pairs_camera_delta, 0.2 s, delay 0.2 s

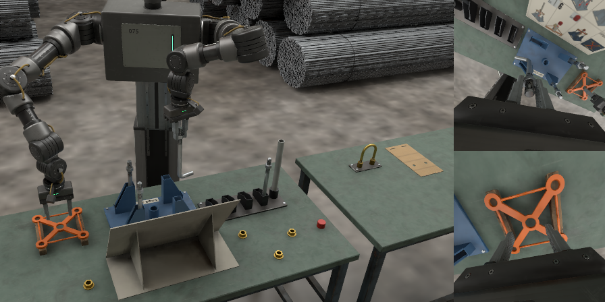R -595 223 1704, -7 84 54, -92 15 -36, 64. L -166 -57 1710, -7 84 53, -79 28 -54, 24. Base. Camera 1230, 7 -84 -54

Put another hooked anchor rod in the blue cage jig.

R: position x=+0 y=+0 z=+0 | L: position x=-54 y=-19 z=+37 rotation rx=-0.7 ry=+11.6 rz=+7.2 grip=-24 | base forward=+0 left=+0 turn_left=+0.0
